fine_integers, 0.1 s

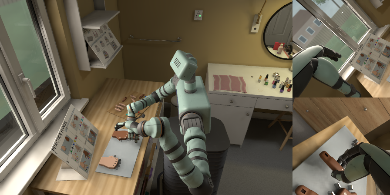R 397 -21 836, 0 0 -100, 16 99 0, 13, tips 13 27 104, 18 53 105, 3 52 106. L 355 364 1249, 38 -18 -91, -82 38 -42, 81, tips 13 10 103, 18 -89 104, 3 -90 105. Base. Camera 220 1045 1930, 5 -82 -58, -100 -5 -3
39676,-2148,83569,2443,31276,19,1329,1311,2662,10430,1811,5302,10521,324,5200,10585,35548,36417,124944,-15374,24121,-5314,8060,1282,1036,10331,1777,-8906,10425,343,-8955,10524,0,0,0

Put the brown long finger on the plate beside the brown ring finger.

39988,-4351,83778,3965,31231,-58,0,1379,3782,10080,1777,4769,10361,354,4665,10374,35518,36385,124961,-15371,24114,-5311,8060,1271,1034,10331,1783,-8905,10425,343,-8955,10524,-3,2,0
